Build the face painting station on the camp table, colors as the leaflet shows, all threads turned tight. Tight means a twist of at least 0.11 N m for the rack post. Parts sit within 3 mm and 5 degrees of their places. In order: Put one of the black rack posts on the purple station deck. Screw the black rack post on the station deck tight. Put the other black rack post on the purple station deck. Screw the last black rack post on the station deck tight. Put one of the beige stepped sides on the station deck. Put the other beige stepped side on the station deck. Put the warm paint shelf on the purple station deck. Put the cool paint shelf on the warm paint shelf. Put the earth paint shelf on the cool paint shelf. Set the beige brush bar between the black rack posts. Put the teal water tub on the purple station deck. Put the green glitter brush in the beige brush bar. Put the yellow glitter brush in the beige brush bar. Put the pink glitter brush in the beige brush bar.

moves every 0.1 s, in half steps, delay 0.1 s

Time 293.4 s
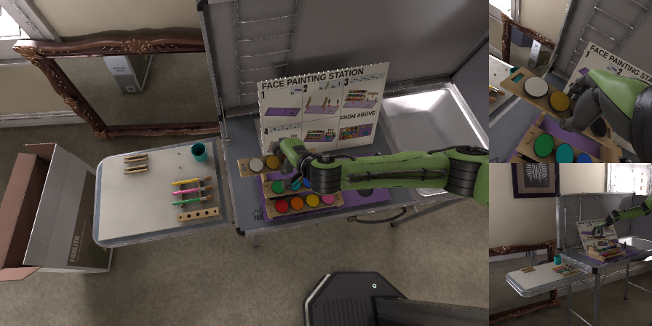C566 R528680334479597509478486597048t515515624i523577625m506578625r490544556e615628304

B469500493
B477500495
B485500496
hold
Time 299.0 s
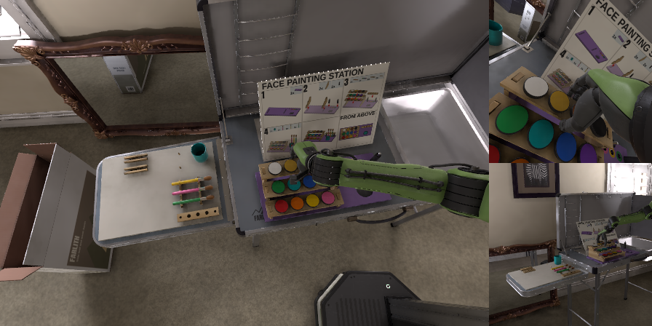C566 R542698339500600500482500598052t515513624i523579625m506580625r490544556e617634295

Rt500494500i500506500m500506500r500499505
Rt500496500i500504500m500504500r500499505
Rt500499500r500499505
Rr500499505
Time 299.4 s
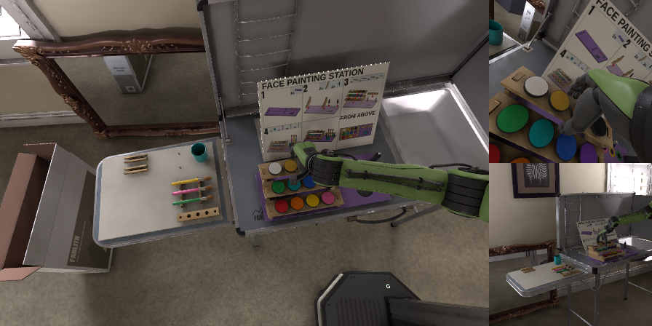C566 R542698339500600500482500598064t515507624i523586625m506586625r490542560e617634295

R500498500r500499504
R500492500r500499503
R500480500502500499500r500499502
R500462500503502498500
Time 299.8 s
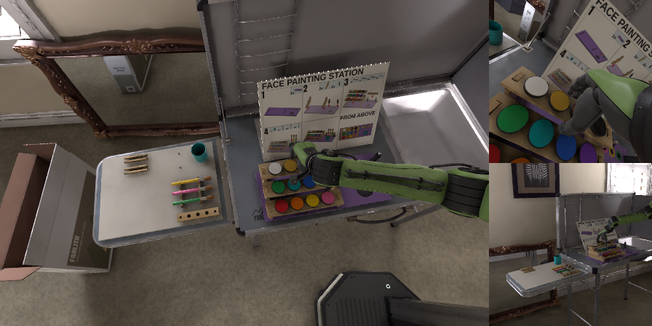C566 R542697339500600500482500598064t515507624i523586625m506586625r490541565e618634295

R499448503506504499500
R502444508507510503500
R504452511506516510500
R507462516507520519500
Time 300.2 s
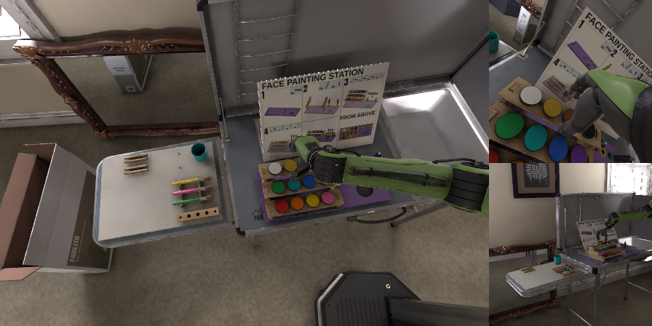C566 R542688339500600504485496599064t515507624i523586625m506586625r490540566e619632298

R507470519505522525500
R510472520506524526500
R507474516505522525500
R504480511504516519500
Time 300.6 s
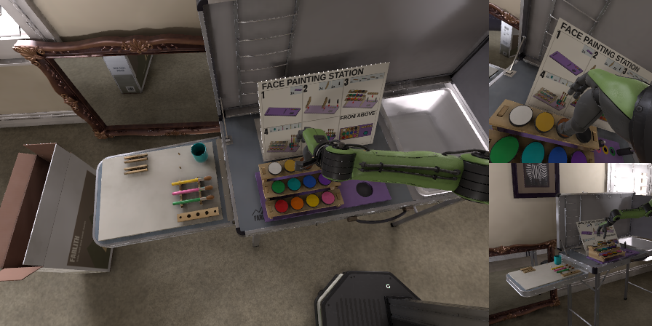C566 R543681343486598510502491600064t515507624i523586625m506586625r490540566e623630302

R501488506502510511500
R500494504500504504500
hold
hold
